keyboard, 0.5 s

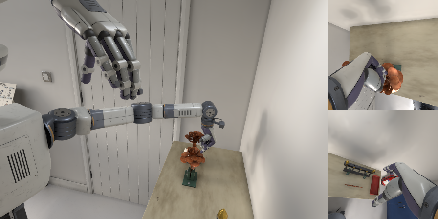R -92 94 339, 0 100 0, 86 0 -52, 96, tips 15 -12 123, 21 106 124, 4 106 125, -13 107 122, -28 104 102. L 213 581 868, -51 83 -24, -75 -56 -35, 0, tips 21 -44 80, 17 -48 125, 6 -44 74, -10 -40 66, -22 -39 60. Base. Camera 1620, 2 38 92, 100 -4 0

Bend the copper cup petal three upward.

L> d3 f18 s36 e19 j1
